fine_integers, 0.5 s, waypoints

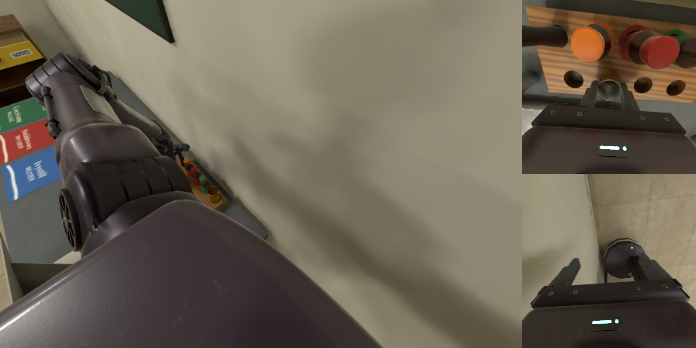R 155 -466 251, 0 0 -100, -100 0 0, 110. L 177 657 67, 0 0 -100, 1 -100 0, 39. Base. Head 48 54. Camera 101 55 803, 40 43 -81, 74 -67 0
15493,-46598,25119,22167,-22215,2,11000,17711,65679,6686,31388,199,-78,3911,0,0,0,8304,9402

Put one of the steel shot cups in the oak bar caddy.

15518,-46580,25119,22164,-22213,2,11000,17722,65642,6616,31390,207,-71,5011,-4,-2,0,8304,9402
